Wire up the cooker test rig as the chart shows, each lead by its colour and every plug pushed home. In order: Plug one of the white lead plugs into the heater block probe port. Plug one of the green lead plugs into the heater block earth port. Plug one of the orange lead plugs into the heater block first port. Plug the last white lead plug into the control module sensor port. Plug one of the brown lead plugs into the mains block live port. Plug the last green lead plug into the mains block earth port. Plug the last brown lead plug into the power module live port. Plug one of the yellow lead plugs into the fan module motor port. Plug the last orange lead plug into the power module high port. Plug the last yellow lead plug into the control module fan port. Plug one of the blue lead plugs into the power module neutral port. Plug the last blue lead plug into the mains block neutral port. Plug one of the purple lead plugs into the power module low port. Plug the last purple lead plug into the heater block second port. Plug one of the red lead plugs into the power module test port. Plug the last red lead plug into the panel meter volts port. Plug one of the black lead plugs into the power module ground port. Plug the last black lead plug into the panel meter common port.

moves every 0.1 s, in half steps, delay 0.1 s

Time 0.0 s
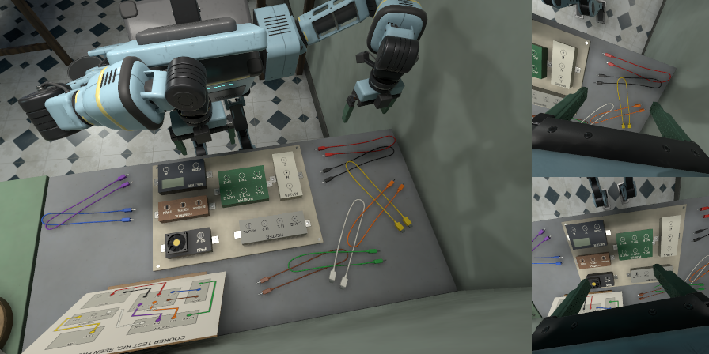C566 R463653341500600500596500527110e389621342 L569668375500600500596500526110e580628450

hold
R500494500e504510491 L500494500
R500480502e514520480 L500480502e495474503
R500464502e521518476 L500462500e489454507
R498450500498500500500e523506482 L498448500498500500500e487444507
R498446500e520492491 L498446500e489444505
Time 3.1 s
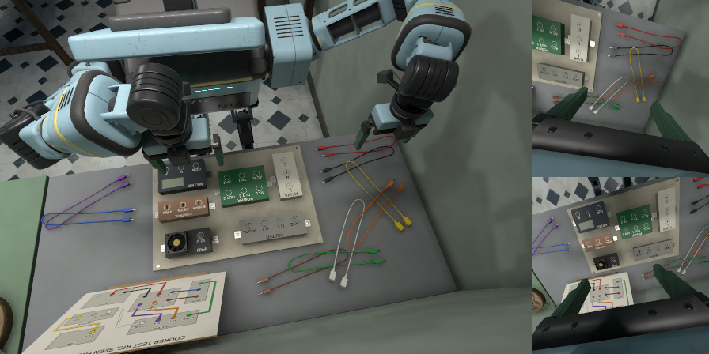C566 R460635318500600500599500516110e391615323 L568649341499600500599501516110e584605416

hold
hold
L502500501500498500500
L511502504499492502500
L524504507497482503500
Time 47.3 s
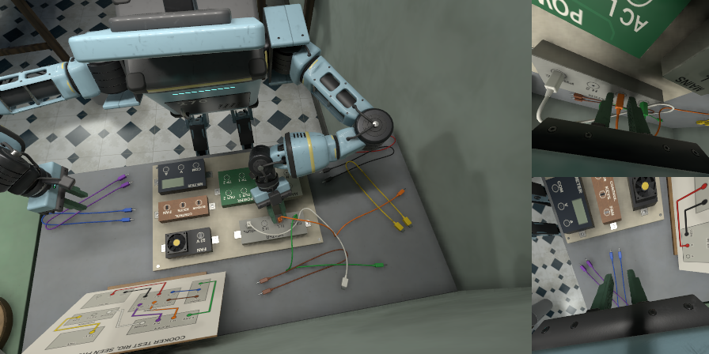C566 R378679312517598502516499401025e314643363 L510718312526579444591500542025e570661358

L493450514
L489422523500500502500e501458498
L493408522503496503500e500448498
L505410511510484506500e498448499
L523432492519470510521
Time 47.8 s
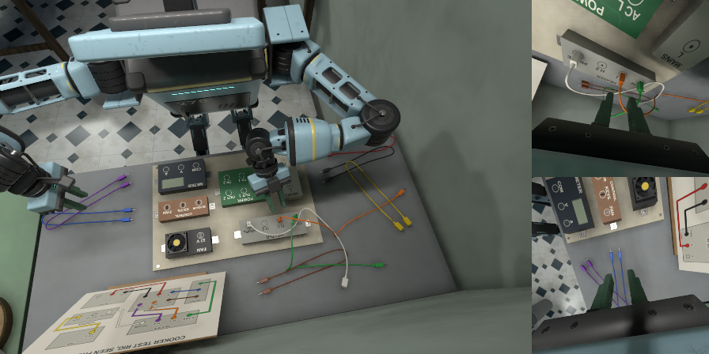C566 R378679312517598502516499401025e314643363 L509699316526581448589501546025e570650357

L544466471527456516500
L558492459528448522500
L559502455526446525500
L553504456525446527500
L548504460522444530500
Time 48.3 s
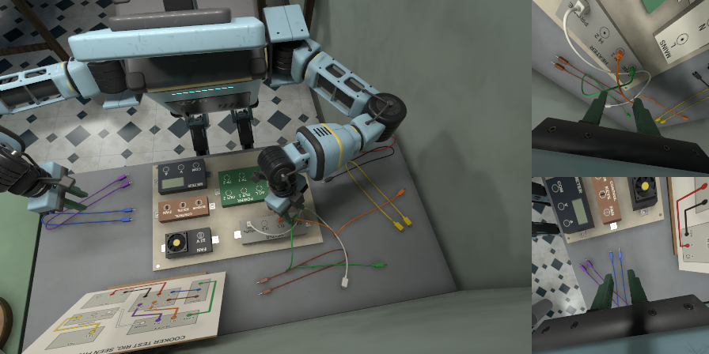C566 R378679312517598502516499401025e314643363 L522695307524595482559500581046e572650359

L546502460518444533500e505506505
L544502459515446536500e508506508
L541500457508446535500e508510508
L539502458504446536500e508514506
L539504456503446536500e511514512
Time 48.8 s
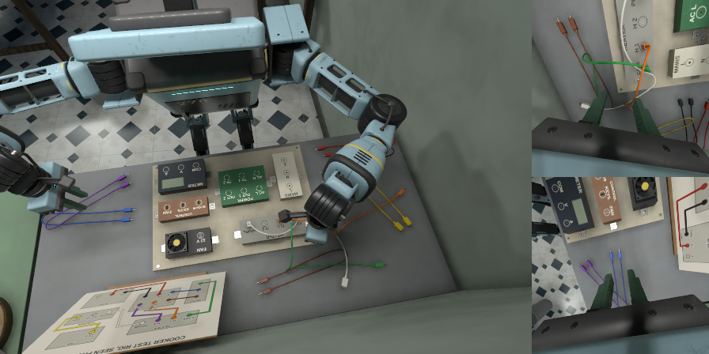C566 R378679312517598502516499401025e314643363 L533695295495600500511501599046e574653361

L540506453499446537500
L540506451494446536500
L540512451490446537500
L539518449488446536500
L541524449483444533500
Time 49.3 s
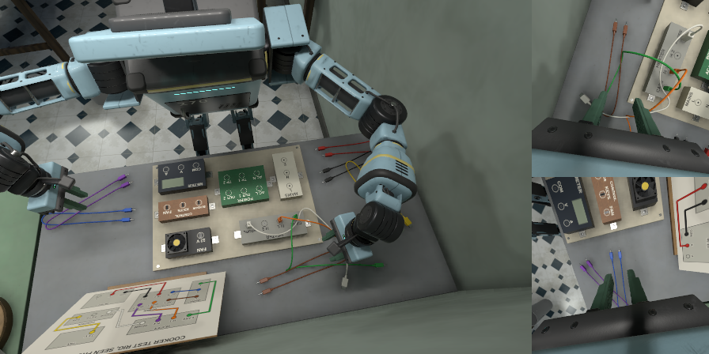C566 R378679312517598502516499401025e314643363 L544697282464592485461500592046e577659365

L539530449479444532500
L539538449476446530500
L540548451474446527500
L538556454471446523500e519542545
L533564459470450520500e514542542
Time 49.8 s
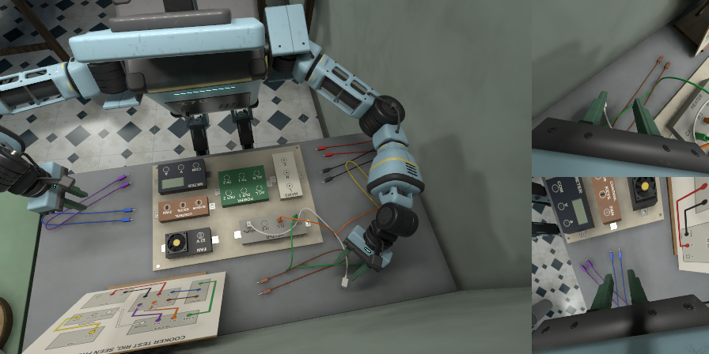C566 R378679312517598502516499401025e314643363 L555708269459573446420500561046e583670375

L525568467471456515500e506544535
L518568479478468511500e499540523
L506554492489486505500
L500540498
hold
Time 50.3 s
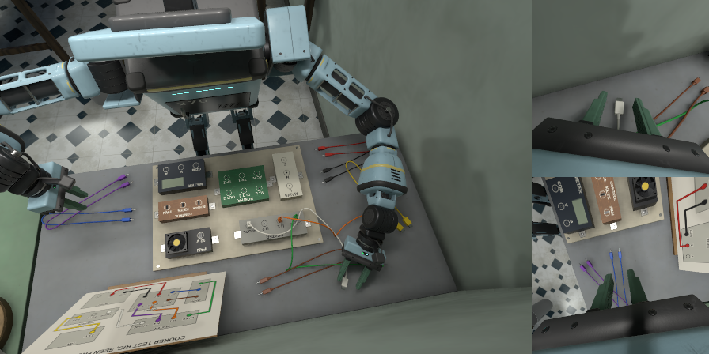C566 R378679312517598502516499401025e314643363 L560723264468561427408500540046e582678380

L498506500
hold
hold
L500502500500498500479
L498504500500496500500
L499508502500494500500
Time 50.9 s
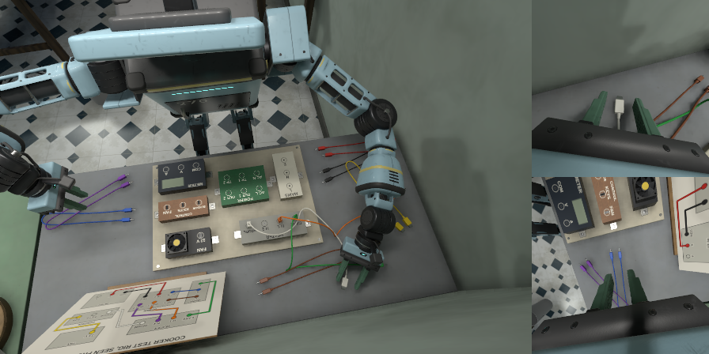C566 R378679312517598502516499401025e314643363 L559724264469561427408500539035e582679380

L499510502500492500500
L498510500500490500500
L498508500500492500500
L500510500500494500500
L500512500500494500500
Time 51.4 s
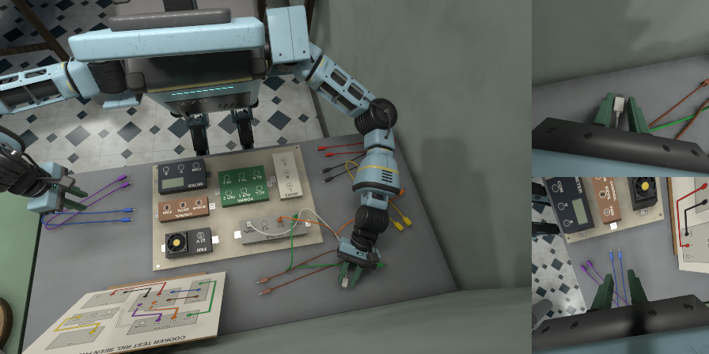C566 R378679312517598502516499401025e314643363 L559727264474561425405500533025e582679380

L498512500
L498510500500498500500
L500510500
L500510502
L500500500
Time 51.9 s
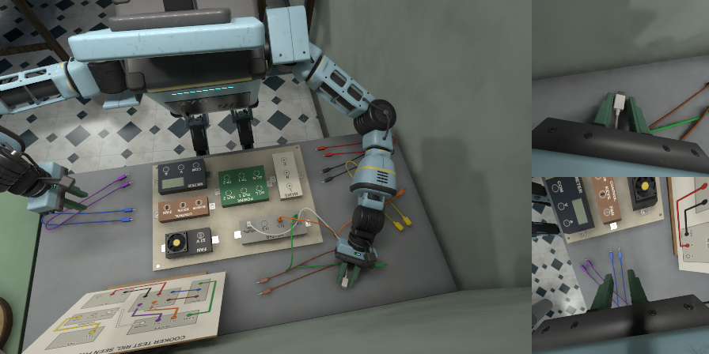C566 R378679312517598502516499401025e314643363 L559729264476561424405500530025e582680380

hold
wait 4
L500500500500500500475
hold
hold
hold
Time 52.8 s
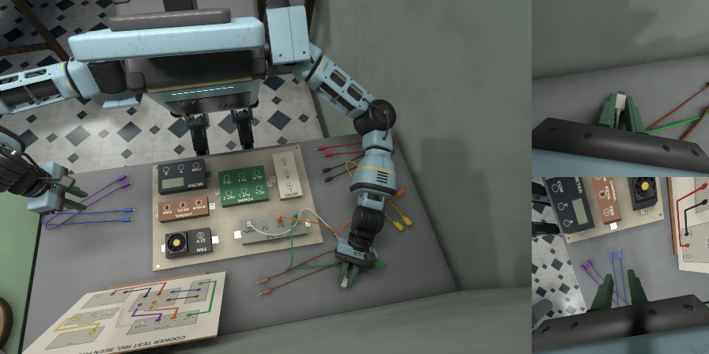C566 R378679312517598502516499401025e314643363 L559729264476561424405500530016e582680380

hold
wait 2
L502488501
L502472500
L500454500e503498505
L498446499e498514509
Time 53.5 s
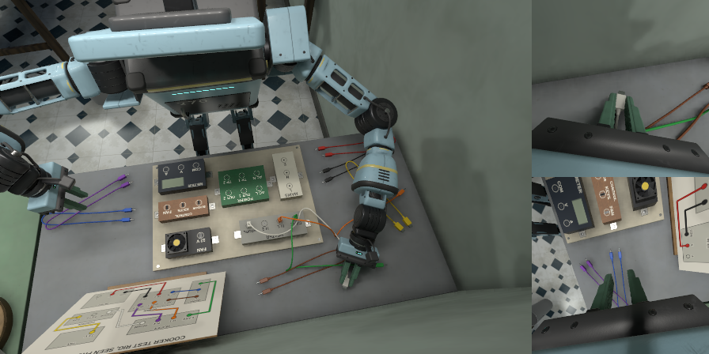C566 R378679312517598502516499401025e314643363 L559724264476561424405500530016e583679381

L498458500e498518507
L500482500
L500494500
hold
L500500500
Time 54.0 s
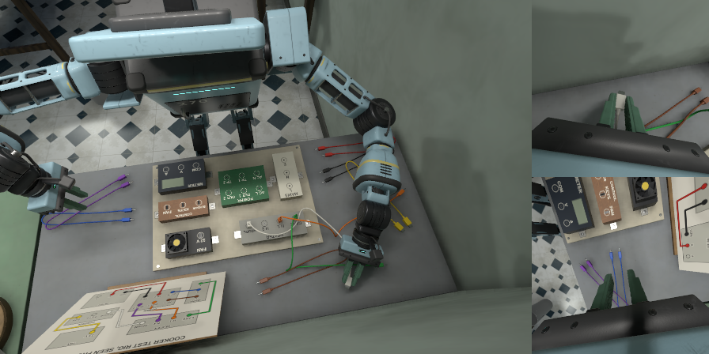C566 R378679312517598502516499401025e314643363 L559718264476561424405500530016e583681382

L489488507504512499500
L469464516511530495500
L453442526517546492500
L440432533520560489500
L439430537521568487500
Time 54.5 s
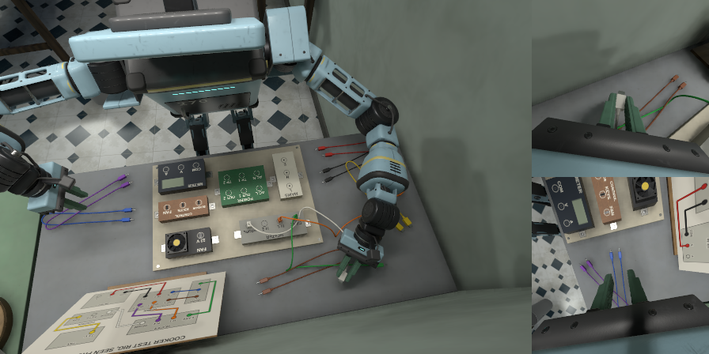C566 R378679312517598502516499401025e314643363 L550708269459570441419501558016e582676378

L441430539521570483500
L442438541518570479500
L442446541513570478500
L442454541511568477500
L440464541509568475500e461458448
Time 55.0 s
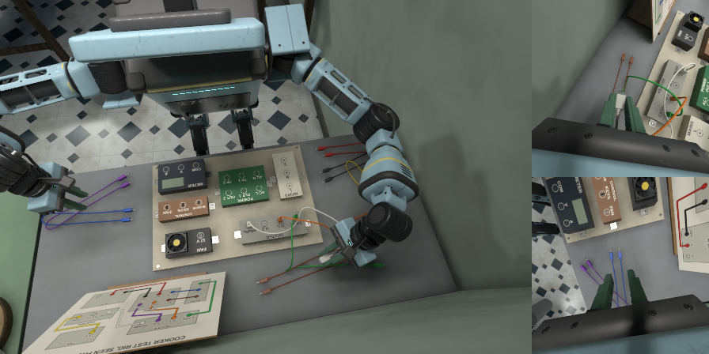C566 R378679312517598502516500401025e314643363 L535692280449584482469501595016e574665363

L440474543506568474500e463462455
L440482541502568475500e462470460
L440492541500568473500e463480466
L441496539496568474500e466482469
L443500536492568477500e471476474
